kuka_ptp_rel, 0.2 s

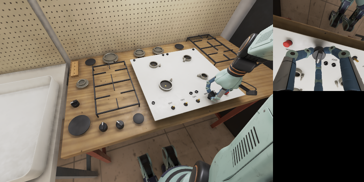R joints 48 0 116 11 56 -128, 260 -275 899, 0 0 -100, 27 96 0, 29, tips 0 -21 145, 20 12 145, -20 12 145. Torso joints 109. Base. Head -17 53. Camera 64 188 1350, 58 -18 -79, -30 -96 0

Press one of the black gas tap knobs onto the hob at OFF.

PTP_REL {A1 0.03, A2 0.23, A3 0.23, A4 0.08, A5 -0.43, A6 -0.14}
GRIP(14.8)
